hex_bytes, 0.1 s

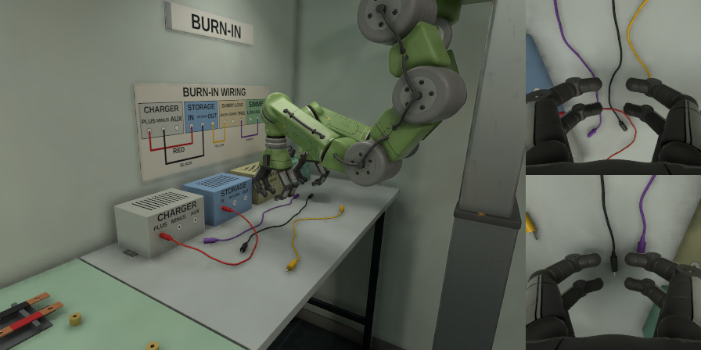R 176 337 1152, 0 100 0, -89 0 45, 27, tips 18 -22 131, 18 21 130, -18 22 130, -18 -22 131. L 38 306 902, 0 100 1, 76 0 -65, 27, tips 19 22 131, 18 -21 130, -18 -22 131, -18 22 131. Base. Camera 397, 0 25 97, 100 -1 0

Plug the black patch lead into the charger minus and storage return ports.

8027FD84A8017FF7E4CE38008177F58007E17F38007DA7F38008267F3800800800800800800C96800800800800800800800800800800800800800800800
